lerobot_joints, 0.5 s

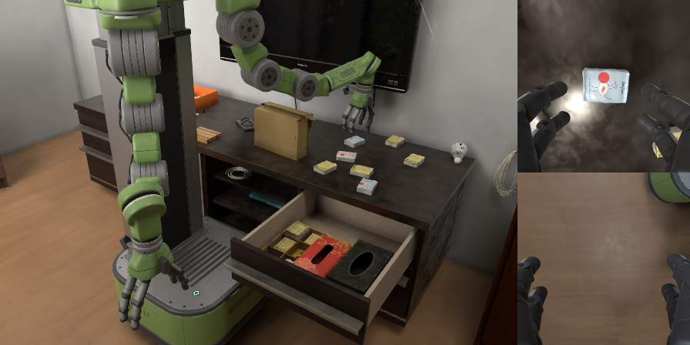R joints 42 -10 19 107 112 158 -21, 318 -414 545, 0 0 -100, 0 100 0, 126, tips 18 -74 147, 18 74 147, -18 74 147, -18 -74 147. L joints 68 26 30 46 129 130 -40, 266 698 581, -8 1 -100, 25 97 -1, 76, tips 18 46 147, 18 -46 146, -18 -46 147, -18 46 147. Torso joints 434. Base. Camera 951 -885 1271, -52 71 -47, 80 59 0
{"right_j1.pos": 42.5, "right_j2.pos": -9.9, "right_j3.pos": 18.8, "right_j4.pos": 107.3, "right_j5.pos": 111.6, "right_j6.pos": 157.7, "right_j7.pos": -20.9, "right_grip.pos": 100, "right_thumb_x.pos": 18.4, "right_thumb_y.pos": -73.8, "right_thumb_z.pos": 146.7, "right_index_x.pos": 18.4, "right_index_y.pos": 73.7, "right_index_z.pos": 146.7, "right_middle_x.pos": -18.4, "right_middle_y.pos": 73.7, "right_middle_z.pos": 146.7, "right_ring_x.pos": -18.4, "right_ring_y.pos": -73.7, "right_ring_z.pos": 146.7, "left_j1.pos": 67.5, "left_j2.pos": 25.7, "left_j3.pos": 30.3, "left_j4.pos": 46.1, "left_j5.pos": 128.6, "left_j6.pos": 129.8, "left_j7.pos": -39.8, "left_grip.pos": 60, "left_thumb_x.pos": 18.4, "left_thumb_y.pos": 46.1, "left_thumb_z.pos": 146.6, "left_index_x.pos": 18.4, "left_index_y.pos": -45.8, "left_index_z.pos": 146.5, "left_middle_x.pos": -18.4, "left_middle_y.pos": -45.8, "left_middle_z.pos": 146.7, "left_ring_x.pos": -18.4, "left_ring_y.pos": 45.9, "left_ring_z.pos": 146.6, "t1.pos": 433.7, "forward.pos": 0.0, "left.pos": 0.0, "turn_left.pos": 0.0}

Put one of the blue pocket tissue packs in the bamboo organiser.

{"right_j1.pos": 42.4, "right_j2.pos": -9.7, "right_j3.pos": 18.5, "right_j4.pos": 107.6, "right_j5.pos": 111.3, "right_j6.pos": 158.0, "right_j7.pos": -21.1, "right_grip.pos": 100, "right_thumb_x.pos": 18.4, "right_thumb_y.pos": -73.8, "right_thumb_z.pos": 146.7, "right_index_x.pos": 18.4, "right_index_y.pos": 73.6, "right_index_z.pos": 146.7, "right_middle_x.pos": -18.4, "right_middle_y.pos": 73.6, "right_middle_z.pos": 146.7, "right_ring_x.pos": -18.4, "right_ring_y.pos": -73.6, "right_ring_z.pos": 146.7, "left_j1.pos": 67.8, "left_j2.pos": 26.1, "left_j3.pos": 29.8, "left_j4.pos": 44.9, "left_j5.pos": 130.0, "left_j6.pos": 127.1, "left_j7.pos": -38.3, "left_grip.pos": 60, "left_thumb_x.pos": 18.4, "left_thumb_y.pos": 46.0, "left_thumb_z.pos": 146.8, "left_index_x.pos": 18.4, "left_index_y.pos": -45.8, "left_index_z.pos": 146.5, "left_middle_x.pos": -18.4, "left_middle_y.pos": -46.8, "left_middle_z.pos": 146.5, "left_ring_x.pos": -18.4, "left_ring_y.pos": 46.2, "left_ring_z.pos": 146.7, "t1.pos": 433.6, "forward.pos": 0.1, "left.pos": 0.0, "turn_left.pos": 0.0}
